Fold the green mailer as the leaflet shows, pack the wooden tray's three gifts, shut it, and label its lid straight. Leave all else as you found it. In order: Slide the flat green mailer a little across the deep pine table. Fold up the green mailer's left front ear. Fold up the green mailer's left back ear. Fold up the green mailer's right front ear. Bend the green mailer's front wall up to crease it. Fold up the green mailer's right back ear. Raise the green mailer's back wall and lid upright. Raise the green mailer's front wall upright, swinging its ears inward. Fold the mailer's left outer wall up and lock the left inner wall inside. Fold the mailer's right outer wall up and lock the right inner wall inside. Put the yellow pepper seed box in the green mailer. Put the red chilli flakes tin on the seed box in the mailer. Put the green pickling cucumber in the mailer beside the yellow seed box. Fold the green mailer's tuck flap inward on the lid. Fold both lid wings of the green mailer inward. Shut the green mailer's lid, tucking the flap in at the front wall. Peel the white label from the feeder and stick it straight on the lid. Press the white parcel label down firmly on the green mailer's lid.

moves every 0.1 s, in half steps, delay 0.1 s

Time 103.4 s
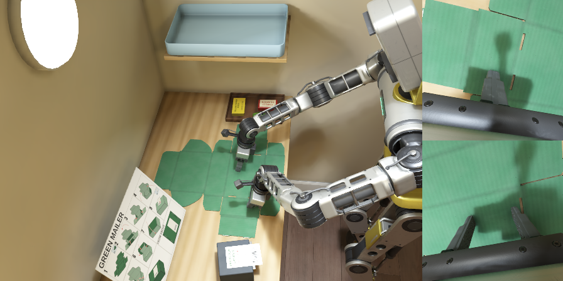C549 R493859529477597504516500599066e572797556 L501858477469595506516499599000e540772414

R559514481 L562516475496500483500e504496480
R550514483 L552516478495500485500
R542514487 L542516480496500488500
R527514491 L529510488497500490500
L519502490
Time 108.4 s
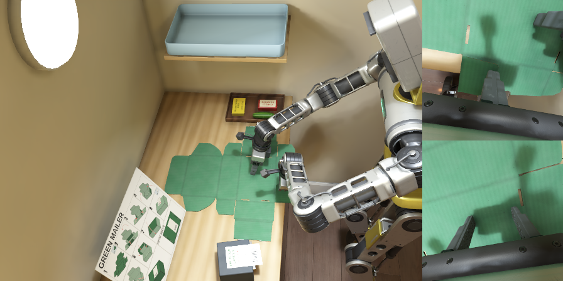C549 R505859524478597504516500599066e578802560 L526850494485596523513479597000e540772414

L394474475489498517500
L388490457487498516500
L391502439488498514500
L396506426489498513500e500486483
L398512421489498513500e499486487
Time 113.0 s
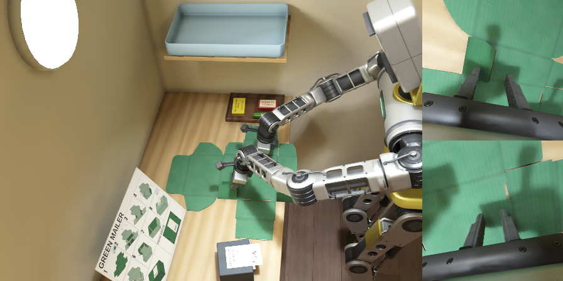C549 R514852533480598503513500599021e587802573 L489848500474595516513487598063e538770434

R580496579499500493500e570484579 L564538491480502492500
R580502575500500494495 L549550490487500495500
R580520564 L527548491
R572536552500500496500 L510536497499500497500
R545542529 L500526500
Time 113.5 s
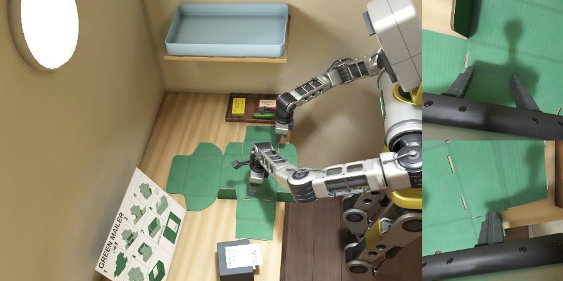C549 R535854553485599502513500599000e606797591 L502859498479598503513500599066e540774437

R515538510 L500524500
R502524501 L500526500
R497510501
hold
hold
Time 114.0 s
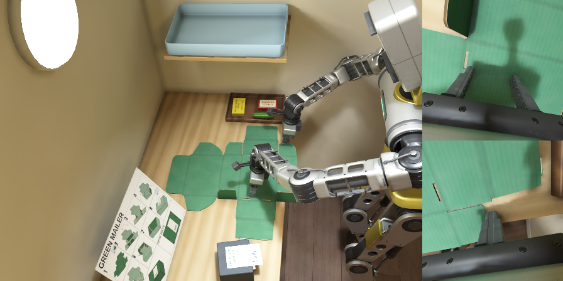C549 R540860555486599502513500599000e609798591 L502859498479598503513500599066e540775438

hold
hold
hold
R496502500
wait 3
R500504494
R503504488
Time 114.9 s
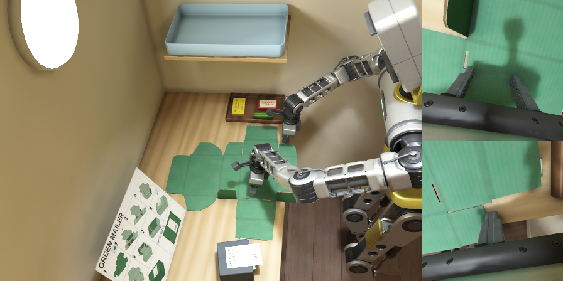C549 R539860555486599502513500599000e608798591 L502859498479598503513500599066e540775438

R502500490
R500498489
R500492489
R500484489496498499500
R499476487
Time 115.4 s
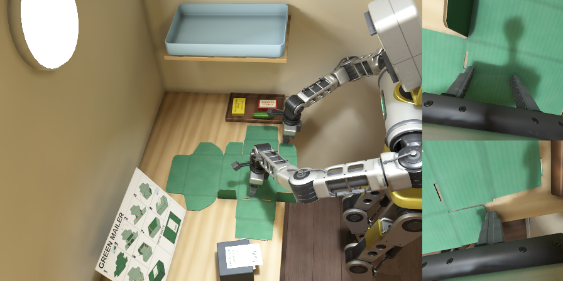C549 R540858554486599503514499599000e608798591 L502859498479598503513500599066e540775438

R498468482
R498464473
R494462465494500500500
R493466452489500500500
R493472443485498500500
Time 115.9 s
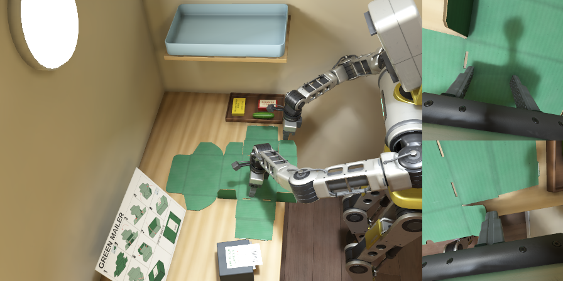C549 R539848550485599502513500599000e605798590 L502859498479598503513500599066e540775438

R492484434483498500500
R491500430483500500500
R489514431484500502500
R487524435484500502500
R490538444484500502500
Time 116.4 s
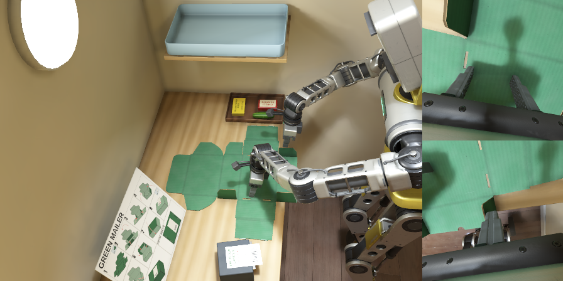C549 R537846533484598488513514598000e601803583 L502859498479598503513500599066e540775438

R493548454485500500500
R493554469487500501500
R495552481490500503500
R497534492
R497514497498500499500
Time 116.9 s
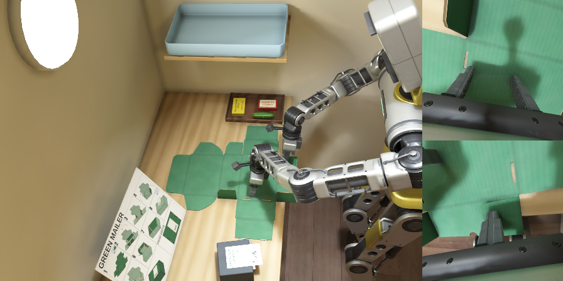C549 R536857523482596477512525596000e604807579 L502859498479598503513500599066e540775438

hold
hold
R506494490504498495500
R518476481508498490500
R542472476515498484500
